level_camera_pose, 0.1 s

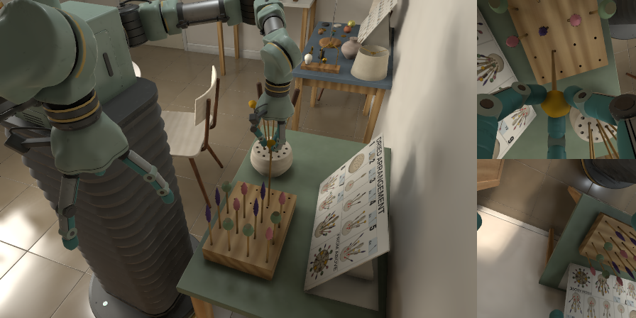R -204 364 329, 0 100 0, 45 0 89, 142, tips 0 -82 147, 71 41 147, -71 41 147. L 68 544 681, -7 100 -5, -99 -6 15, 20, tips 0 16 146, 16 -10 146, -17 -10 146. Base. Camera 862, -2 66 75, 100 4 0
R449591332500600500545500589142t500500500i500500500m500500500 L517636420493600495401494515020t500500500i500500500m500500500 B500500500

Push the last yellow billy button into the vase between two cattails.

L523628429493599492400493501006t500489495i487508493m513508493
